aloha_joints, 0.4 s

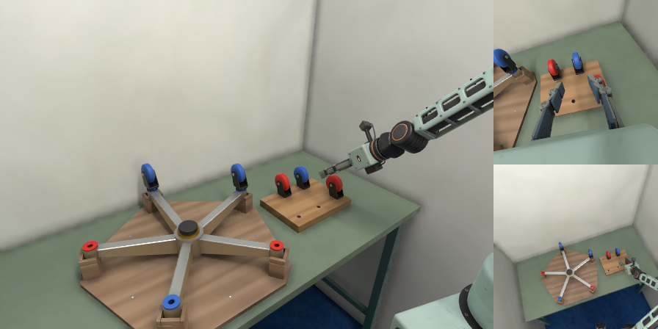R joints 58 48 48 117 -13 -9 143, 636 -76 159, 71 24 -66, 31 -95 0, 57. Torso joints 356. Base. Camera -143 488 647, 84 -29 -46, -32 -95 1
[1.010, 0.845, 0.835, 2.035, -0.225, -0.160, 2.490, 0.42, 0.356, 0.000, 0.000, 0.000]

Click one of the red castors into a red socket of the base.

[1.124, 1.016, 0.830, 1.944, -0.320, -0.109, 2.387, 0.42, 0.356, 0.000, 0.000, 0.000]
